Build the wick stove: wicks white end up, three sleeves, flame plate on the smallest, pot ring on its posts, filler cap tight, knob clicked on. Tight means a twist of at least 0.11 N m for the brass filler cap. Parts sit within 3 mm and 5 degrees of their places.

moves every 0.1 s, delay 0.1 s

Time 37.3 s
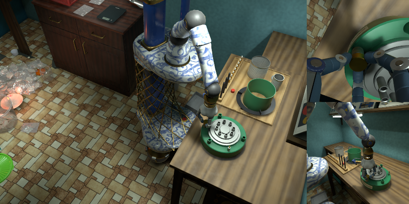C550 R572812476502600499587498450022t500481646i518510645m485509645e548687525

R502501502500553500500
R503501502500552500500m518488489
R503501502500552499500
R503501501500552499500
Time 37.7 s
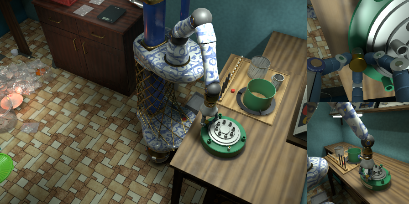C550 R572812476501600498527498404022t500481646i516511645m483508645e556687527

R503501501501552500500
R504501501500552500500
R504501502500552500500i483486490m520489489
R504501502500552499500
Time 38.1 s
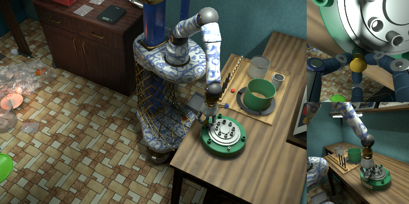C550 R572812476499600498452498412022t500482646i516512645m483508646e564687530

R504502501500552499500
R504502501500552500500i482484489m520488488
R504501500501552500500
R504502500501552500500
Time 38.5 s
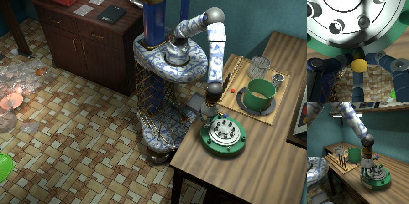C550 R572812476498600499404498471022t500483646i517512646m484510646e571689532

R504502500501549500500t500511495i485488492m515489492
R504501501500531500500t500504499i495495498m505496498
R503500501t500499500i499500500m499500500
Rt500498500i500500499m498500500
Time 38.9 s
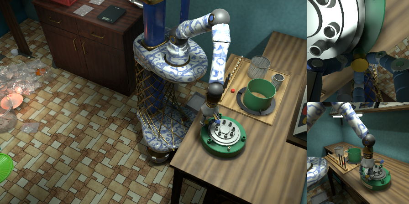C550 R573812476497600500404498526023t500483646i519513647m484511646e578692534

R502500500501496499500t500498500i500500499m498500500
R501500500501478499500t500497500i501500499m498500500
R500500500500457498500t500493500i503501500m495502500
R500500500500447498500t500492500i505500500m493503500
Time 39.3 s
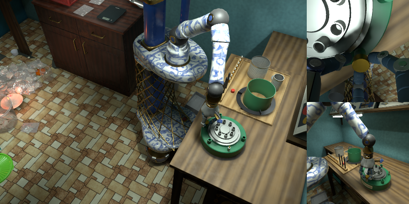C550 R573812476498600500400498505029t500480646i521515647m481512646e577691533

R499499500500446499500i505500500m492503500
R499499499500446500500i502499500m497501501
R499500500500446500500
R500500500500446500500
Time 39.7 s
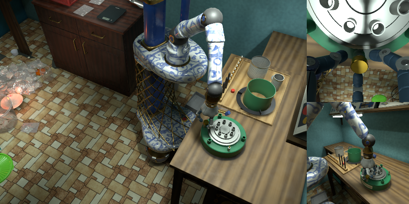C550 R573812476500600500434500425041t500473646i525515647m475515647e567688530

R500499500500446500500m501499500
R500499500500446500500
R499500500500446500500
R499500500500446500500
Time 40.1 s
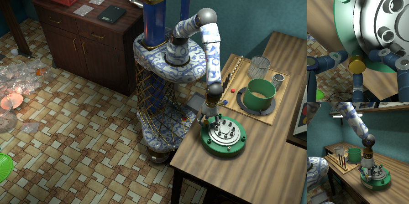C550 R573812476500600500498500400040t500473646i524514647m475514647e562687529

R500500500500446500500t500499501
R500500499500446500500
R499500499500446500500
R499500500500446500500
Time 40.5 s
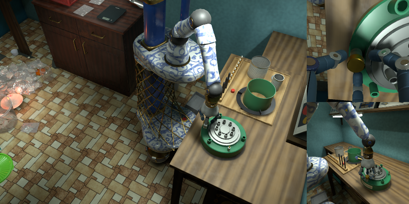C550 R573812476500600500571500429040t500472647i524514647m475514647e555687526

R500500500500446501500
R500500500500446501500
R499500500500446500500t500504500i498499500m503498500
R499499500500446500500t500506500i496497500m505497500
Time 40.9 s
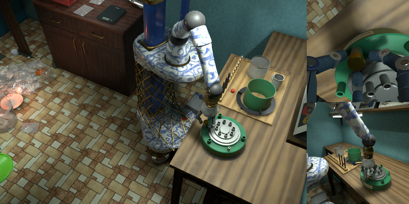C550 R573812476500600500600500502040t500472647i524514647m475514647e548688524

R500499500500450500500t500506500
R500501500500469500500t500506500i496497500m505497500
R499502500500488500500i496498500m505497500
R500502500t500500499i496498500m505497500
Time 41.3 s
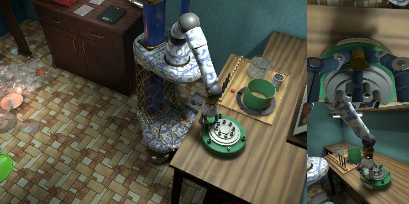C550 R573812476500600500583500556028t500479647i520511647m481511647e542689522

Ri498499500m505497500
Ri500500499m505497500
R500500500t500508497i492496496m508496496
Rt500514495i485492492m514492491
Rt500515495i484491492m515492490
Rt500513495m515491491
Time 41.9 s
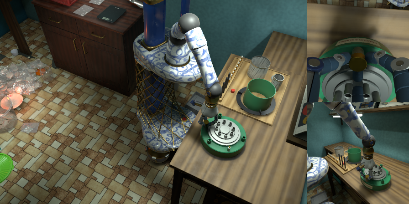C550 R573812476500600500582500557022t500480646i517511646m485508647e542689522

Ri486490493
R500499501
hold
R500499501
hold
Rt500514494i485490492m516491491
Rt500515493i483489491m518490489
R500499501500511500500t500518491i481487488m521488486
R500499501500531500500m521488487
R500499501500546500500
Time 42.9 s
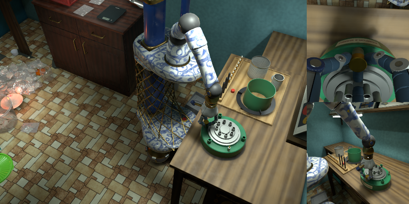C550 R573812476500600500585500552021t500480646i517511646m486509646e542689522

R500499501500551499500i481488489m520487487
R500499501500552499500
R501499501500552500500
R501499501501551500500
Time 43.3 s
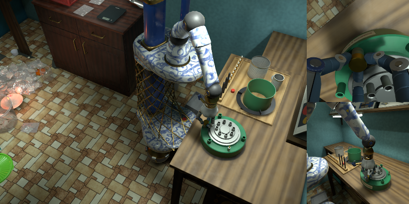C550 R573812476500600500599500484021t500481646i517510646m486509646e548688524

R501499501500551499500
R501499501500551499500
R501499502500552500500
R502499502500552500500
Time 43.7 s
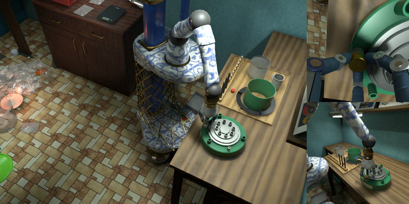C550 R572812475500600500562500421021t500481646i516511646m485509646e555688526

R502499502500551500500m519487488
R502499502500551499500
R502499501500552499500
R502499501500552500500
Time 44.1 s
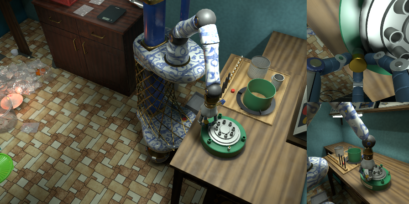C550 R572812476500600500492500400021t500481646i516511646m485509647e561688528

R502500502500551500500
R503500502500551500500i482486489m521486487
R503499502500551500500m520487488
R503500501500551500500m520486487
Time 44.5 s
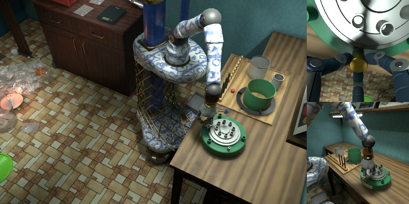C550 R572813476500600500426500433021t500482646i516512646m485510647e568689530

R503500501500552499500
R503500501500552499500
R503500501500551500500
R503500501500540500500t500508496i490493495m510492494
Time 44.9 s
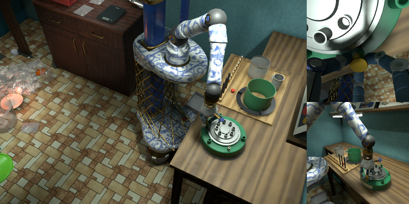C550 R572813476500600500400500502021t500482646i517512646m486510646e575691532

R502499501500520500500t500501500i499500500m499500500
R502498501500506500500t500499500i500501500
Rt500498500i500501500m497500500
R501498500500489500500t500498499i500501499m498500500
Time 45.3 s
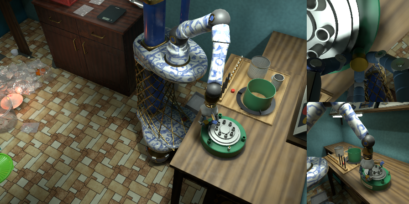C550 R572812476500600500407500537025t500481646i520512647m485511647e578692534

R501499499500468500500t500497500i500501499m497501500
R500499499500453500500t500494500i504502499m492504500
R500499499500448500500t500494501i505500499m493503500
R500500500500447500500m494502500
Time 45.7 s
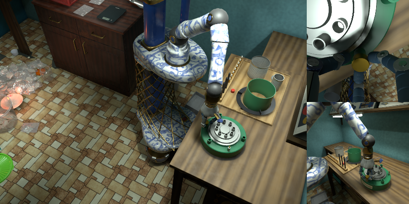C550 R573812476499600500400499498031t500477646i521515646m482512647e575691533

R500500500500447500500i501499500
R499499500500447500500t500499500
R499499499500448500500t500499500
R499499499500448499500
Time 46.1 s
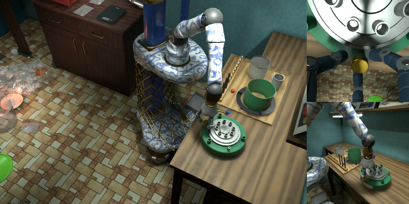C550 R573812476499600500430499428040t500473647i525515646m476514647e568689530

R500500500500448500500
R500500500500448500500
R500500500500447500500
R499499500500447500500
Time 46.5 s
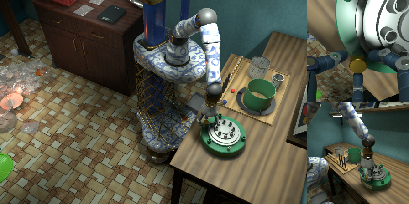C550 R573812476500600500500500400040t500472646i524514646m476514647e561687528

R499499500500448500500
R500500500500448500500
R500500500500448500500
R499500500500448501500
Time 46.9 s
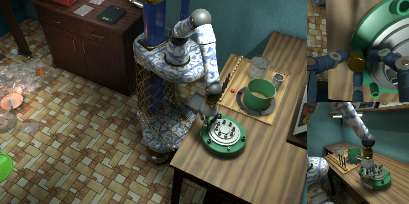C550 R573812476500600500571500429040t500472646i524514646m476514647e554687526

R499500500500448501500
R500500499500447500500t500505500i497498500m505497500
R500500499500447500500
R500500500500459500500i497498500
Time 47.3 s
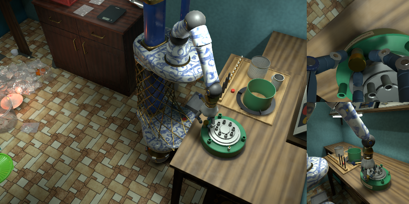C550 R573812476500600500600500499039t500473646i524514646m476514647e547688524

R500501501500480500500t500505500i496498500m505497499
R500502501t500505500m505497499
Rt500499500i496498500m504497500
Ri496498500m499500500
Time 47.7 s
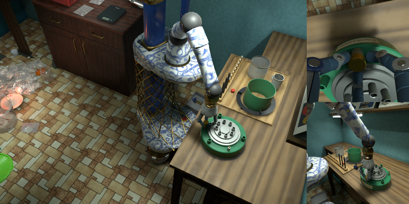C550 R573812476500600500593500536027t500478647i520512646m482511646e544689523

Rt500499499m499500500
Ri496498501
Ri499499500m502499500
Rt500507498i492495496m510495496
Rt500511496i487492492m515491493
Rt500512495i486491491m516491491
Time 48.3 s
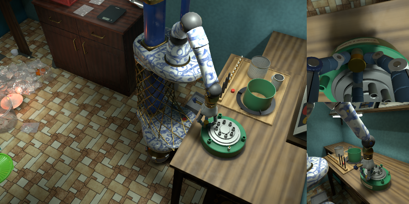C550 R573813476500600500593500536023t500479646i516509646m483510647e544689523

R499500499
Rm514491492
Rt500511495i486491492m514491492
Rt500512494i483490490m516489490
Rt500514494i481489489m518488489
R499499499500503500500t500515493i481488488m519487488
R499499499500521500500
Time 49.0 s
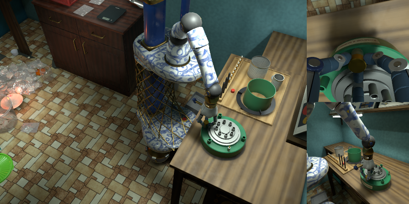C550 R573813476500600500594500535021t500480645i515510646m485510646e544689522

R500499499500541500500
R500499499500550500500
R500499499500552500500
R500499500500552500500
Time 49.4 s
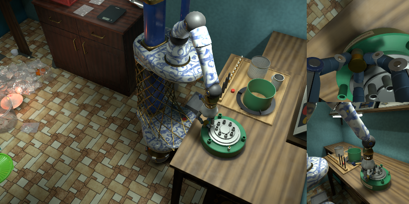C550 R573813476500600500598500478021t500480645i516509646m485510646e548688524

R500499500500552500500
R499500500500552500500
R500500500500551500500
R500500500500551500500i480490488
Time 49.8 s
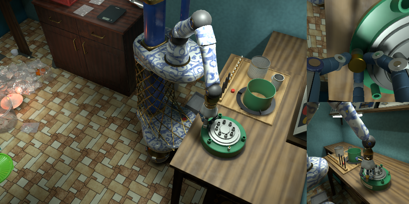C550 R573813476500600500555500416021t500480645i516509646m485510646e555688526

R500500501500552500500
R500500501500552500500
R500500501500551499500
R500500501500551499500
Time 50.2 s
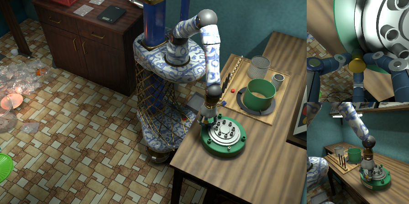C550 R572813475500600500482500402021t500480645i515509645m485510646e562688528

R501500501501551500500
R501500501501551500500
R501500502500552500500
R501500502500552500500
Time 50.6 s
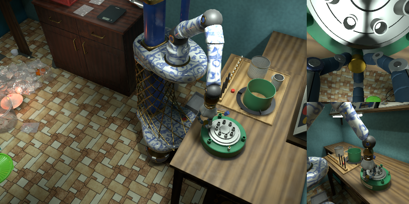C550 R572813475500600500419500441021t500480645i515510645m485510646e568690529

R501500502500548500500i481489489m518485488
R502500501500530500500
R502500501500511500500
hold
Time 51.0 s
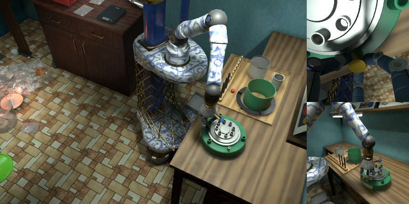C550 R572813476500600500400500493021t500481645i515510646m485510646e574691532

hold
R502500501500503500500
R502500501500507500500
R502500501500508500500
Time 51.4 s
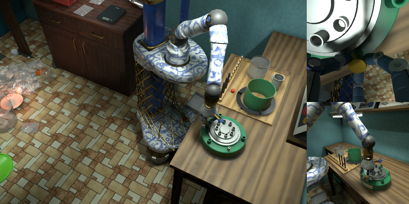C550 R572813476499600500400499500021t500481645i515510646m485510646e575691532

R502500501500508499500
R502500501501509499500
R502500501501508500500
R500500500500497500500
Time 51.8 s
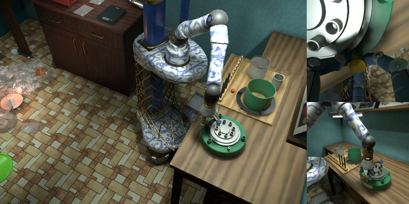C550 R572813476500600500401500512021t500480645i515509646m485510646e576692532

hold
hold
hold
hold
Rt500510496i488492494m512490493
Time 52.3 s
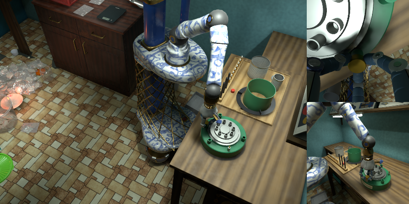C550 R572813476500600500400500507022t500480646i515510646m484510646e576692532

Rt500502499i497498499m503498499
Rt500499500i501500500m499500500
Rt500499500i501501500m499501500
Rt500498500i501501500m499501500
Ri501501500m499501500
hold
Ri501500499
R500497500t500499500i502501500m497501500
R500490500t500497500i505502500m495502500
R503482504499498500500t500501500i501500500m499500500
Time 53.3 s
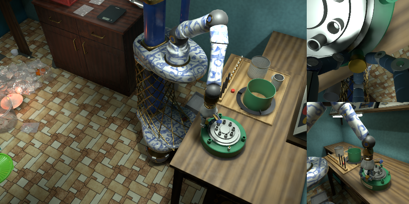C550 R572813476500600500400500507028t500477646i518512646m482512646e575691532

R512477514499492501500i500499500m500499500
R523479526499484502500
R534489536499475503500t500500501i500499501
R540501542500470503500
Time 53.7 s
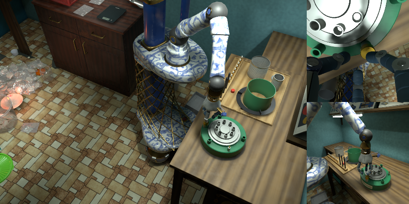C550 R577805481499600498400499495029t500478646i520512646m480512646e575685541

R542509544500467503500
R542513544500467504500
R541514545500467504500
R541514545501467504500
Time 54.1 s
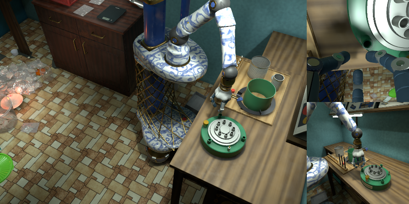C550 R594807499495600496413494451030t500477647i520512647m480512646e580682552

R542514544501468504500
R542514543501468504500
R538515545502467504500
R530516547502469504500
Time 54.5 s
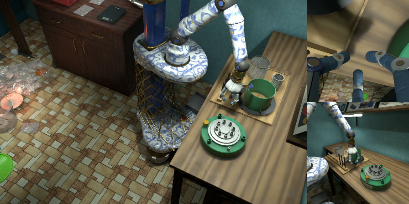C550 R612813518491599494447490416030t500477647i520512647m480512646e589685560

R516517546502473503500
R505517540502479503500
R499517525501488501500
R499515512
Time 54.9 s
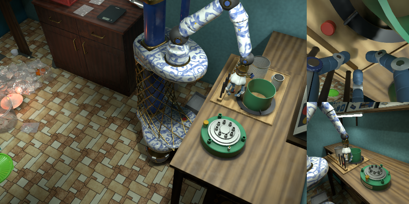C550 R619821538488599492487490401030t500477647i520511647m480512646e596689569

R499509504
hold
hold
hold
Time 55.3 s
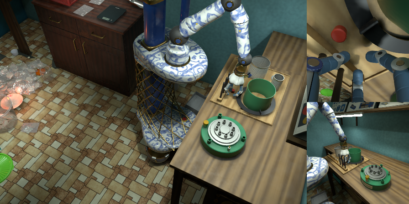C550 R619825540489599492488491401030t500477647i520511647m480512646e597690569

hold
R503488504502494501500t500502499i498499499
R507479510505486501500t500501500i499500500
R511481519509476500500
R513491525511470499500m501499500
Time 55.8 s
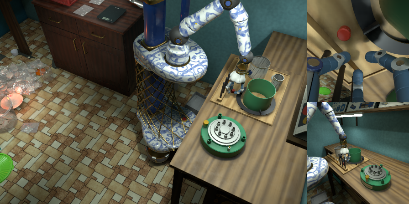C550 R621820542489599494498494400028t500478646i519511647m480512646e594687569

R511504520508479499500
R507513511
R504511504501498500500
R501504501
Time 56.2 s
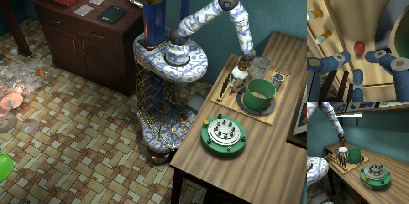C550 R625821550490599502526504404028t500478647i519511647m481511646e594688566

hold
hold
hold
R500505500
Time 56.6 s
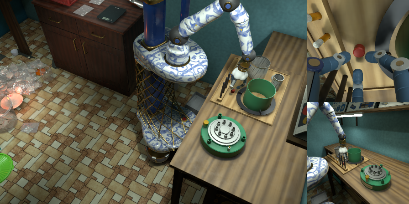C550 R625822550490599502527504404028t500478647i519511647m481511646e595688565

R499509501
R499511500
R499510500
R500509500
